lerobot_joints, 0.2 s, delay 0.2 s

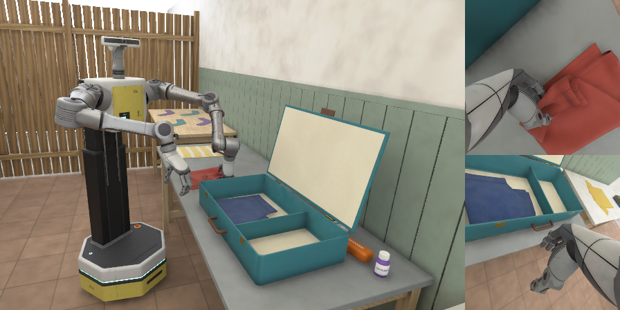R joints 71 63 -78 97 69 -63 55, 710 -304 182, -26 0 -97, 97 0 -26, 79, tips 11 3 134, 25 99 135, 7 98 135, -11 100 132. L joints 82 29 -105 68 105 -76 14, 622 183 53, -66 49 -56, -45 34 83, 35, tips 14 -25 134, 25 -76 135, 6 -76 135, -11 -77 131. Torso joints 756. Base. Camera 1449 -1189 685, -46 84 -30, 87 49 5
{"right_j1.pos": 70.6, "right_j2.pos": 62.7, "right_j3.pos": -77.6, "right_j4.pos": 97.0, "right_j5.pos": 68.8, "right_j6.pos": -63.2, "right_j7.pos": 55.4, "right_grip.pos": 76, "right_thumb_x.pos": 10.8, "right_thumb_y.pos": 3.0, "right_thumb_z.pos": 133.6, "right_index_x.pos": 25.1, "right_index_y.pos": 98.5, "right_index_z.pos": 135.5, "right_middle_x.pos": 6.6, "right_middle_y.pos": 98.5, "right_middle_z.pos": 135.3, "right_ring_x.pos": -11.3, "right_ring_y.pos": 99.5, "right_ring_z.pos": 131.5, "left_j1.pos": 82.0, "left_j2.pos": 28.7, "left_j3.pos": -104.7, "left_j4.pos": 67.7, "left_j5.pos": 104.8, "left_j6.pos": -75.8, "left_j7.pos": 14.1, "left_grip.pos": 34, "left_thumb_x.pos": 14.4, "left_thumb_y.pos": -25.2, "left_thumb_z.pos": 134.3, "left_index_x.pos": 24.5, "left_index_y.pos": -76.1, "left_index_z.pos": 135.4, "left_middle_x.pos": 6.0, "left_middle_y.pos": -76.3, "left_middle_z.pos": 135.0, "left_ring_x.pos": -11.3, "left_ring_y.pos": -76.9, "left_ring_z.pos": 131.2, "t1.pos": 756.1, "forward.pos": 0.0, "left.pos": 0.0, "turn_left.pos": 0.0}

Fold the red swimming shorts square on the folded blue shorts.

{"right_j1.pos": 70.6, "right_j2.pos": 62.7, "right_j3.pos": -77.6, "right_j4.pos": 97.0, "right_j5.pos": 68.8, "right_j6.pos": -63.2, "right_j7.pos": 55.4, "right_grip.pos": 76, "right_thumb_x.pos": 10.5, "right_thumb_y.pos": 3.2, "right_thumb_z.pos": 133.6, "right_index_x.pos": 25.0, "right_index_y.pos": 98.3, "right_index_z.pos": 135.5, "right_middle_x.pos": 6.5, "right_middle_y.pos": 99.1, "right_middle_z.pos": 135.4, "right_ring_x.pos": -11.3, "right_ring_y.pos": 99.7, "right_ring_z.pos": 131.5, "left_j1.pos": 82.1, "left_j2.pos": 28.6, "left_j3.pos": -104.5, "left_j4.pos": 67.3, "left_j5.pos": 104.9, "left_j6.pos": -76.1, "left_j7.pos": 13.9, "left_grip.pos": 33, "left_thumb_x.pos": 14.6, "left_thumb_y.pos": -25.4, "left_thumb_z.pos": 134.3, "left_index_x.pos": 24.6, "left_index_y.pos": -76.3, "left_index_z.pos": 135.5, "left_middle_x.pos": 6.0, "left_middle_y.pos": -76.2, "left_middle_z.pos": 135.0, "left_ring_x.pos": -11.3, "left_ring_y.pos": -76.9, "left_ring_z.pos": 131.1, "t1.pos": 756.1, "forward.pos": 0.0, "left.pos": 0.0, "turn_left.pos": 0.0}
